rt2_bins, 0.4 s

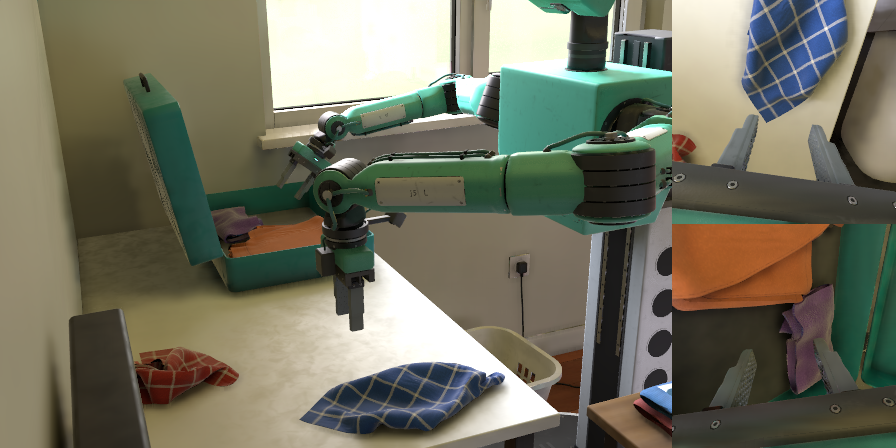R 475 -667 884, 64 0 -77, 76 15 63, 58. L 648 231 943, -1 1 -100, 1 100 1, 51. Base. Camera 1012 1218 1460, -31 -89 -33, -94 35 -4

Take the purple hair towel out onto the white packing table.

0 182 109 134 135 170 119 135 129 128 128 128 128 128 137 128 128 128
